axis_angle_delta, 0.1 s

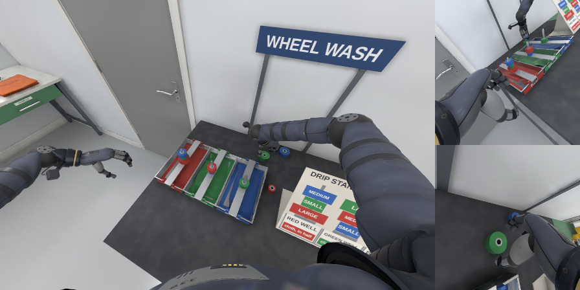R 589 -343 57, -10 -4 -99, 38 -92 0, 74, tips 15 2 125, 23 91 126, 6 91 125, -10 40 66, -22 39 59. L 504 343 166, -10 -34 -93, -50 83 -25, 60, tips 15 -9 124, 21 -84 125, 4 -84 125, -13 -84 122, -27 -86 109. Base. Head -8 50. Camera 127 -10 714, 64 -9 -77, -14 -99 0

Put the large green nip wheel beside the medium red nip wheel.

right position: 0.0 0.0 -0.5; thumb: 0.0 0.0 0.0; middle: 0.0 0.0 0.0; ring: 0.0 0.0 0.0; little: 0.0 0.0 0.0
left position: 0.0 0.0 0.0; gripper: 6.0; thumb: 0.0 0.0 0.0; index: 0.0 0.0 0.0; middle: 0.0 0.0 0.0; ring: 0.0 0.1 0.0; little: 0.0 0.1 0.1
base: 0.0 0.0 0.0
